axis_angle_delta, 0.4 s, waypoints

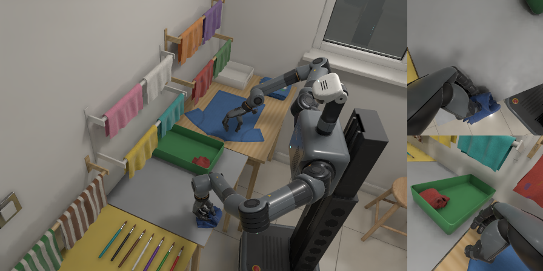R 389 -342 121, 0 26 -97, 100 -4 -1, 35, tips 17 21 123, 26 73 125, 6 73 125, -15 73 121. L 446 155 35, -69 8 -72, -72 8 69, 4, tips 15 -38 123, 24 -57 125, 6 -60 124, -13 -54 121. Base. Camera 465 1039 1346, 4 -73 -68, -99 -12 7

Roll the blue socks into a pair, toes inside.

right position: 0.0 0.0 0.0; gripper: 3.6; thumb: 0.0 0.0 0.0; index: 0.0 0.0 0.0; middle: 0.0 -0.1 0.0; ring: 0.0 -0.1 0.0
left position: 0.8 -0.1 0.1; rotation: -0.10 -0.99 0.00 11.6; gripper: 1.1; thumb: 0.2 0.6 0.0; index: 0.0 -0.5 -0.1; middle: 0.0 -0.1 0.1; ring: 0.0 -0.6 0.0
base: 0.0 0.0 0.0
